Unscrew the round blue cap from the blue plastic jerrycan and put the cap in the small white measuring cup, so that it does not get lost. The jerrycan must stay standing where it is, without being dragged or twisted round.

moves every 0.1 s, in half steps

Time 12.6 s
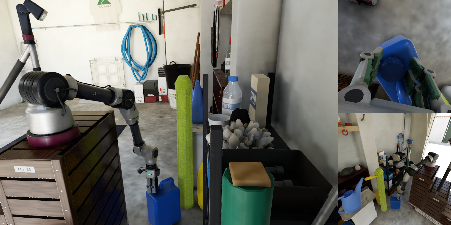C519 R464735563500600500523500597056

hold
R500496500500502500500
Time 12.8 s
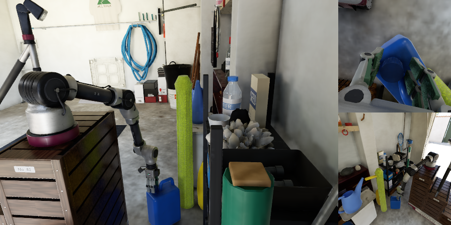C519 R464735563500600500530500595056

hold
hold
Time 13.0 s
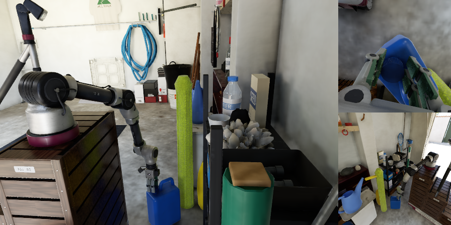C519 R463735563499600499531501595044

R499498502501494498500
R499498498502468499493
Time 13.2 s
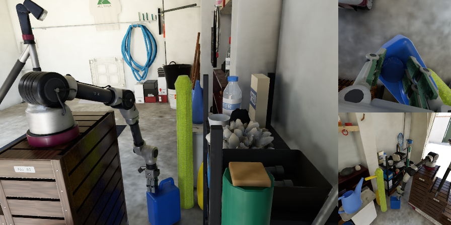C519 R463735563500600499530501596044

R499496496502438501504
R500496492502414501500
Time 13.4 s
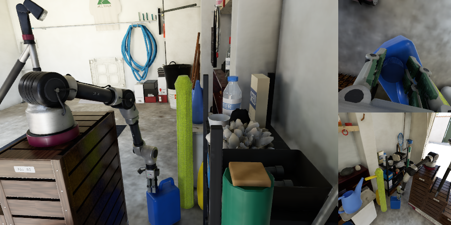C519 R463734562500600500509500600044

R501496488502398501500
R506496487501392502500
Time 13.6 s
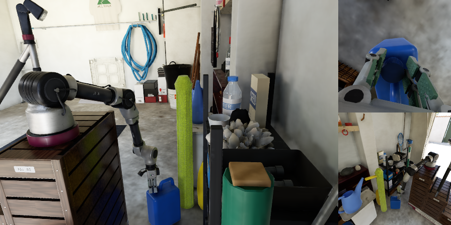C519 R463734561500600500473500596044

R507496487501392502500
R509494488502392501500
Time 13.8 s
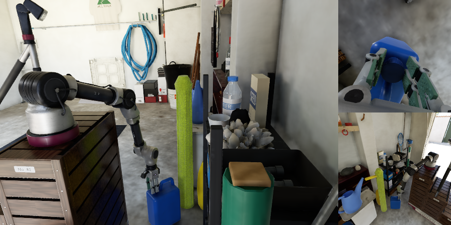C519 R464734560499600500438500578044

R511490489500394500500
R513488491500404500500
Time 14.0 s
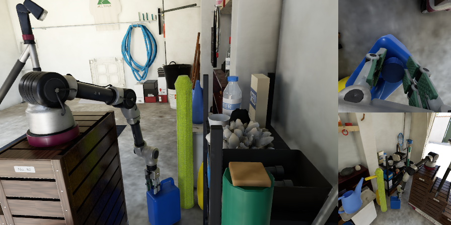C519 R465734559500600500418500557044

R512490495500422500500
R507494498500454500500
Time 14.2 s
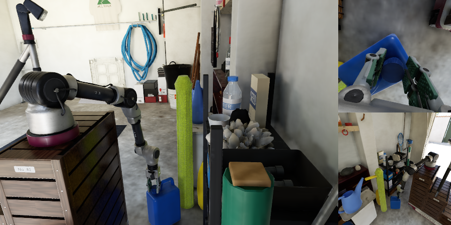C519 R466733559500600500402500520044

hold
hold
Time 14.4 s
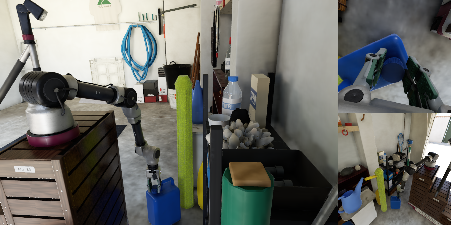C519 R467733559500600500401500513044

hold
R498484499
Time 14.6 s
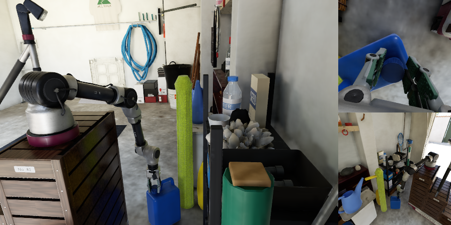C519 R467733559500600500401500513044

R498466499
R500438500
